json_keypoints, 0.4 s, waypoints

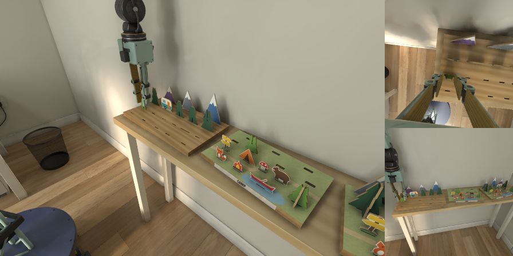R 463 496 827, -1 0 -100, 85 -52 0, 37. Camera 844 -232 1184, -18 82 -54, 98 21 0
{"arm": {"points": [463.3, 496.4, 947.3, 438.3, 511.1, 827.5, 487.0, 481.5, 827.2]}}

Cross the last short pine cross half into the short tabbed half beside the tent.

{"arm": {"points": [463.0, 496.0, 942.3, 438.3, 511.1, 822.5, 487.0, 481.5, 822.2]}}
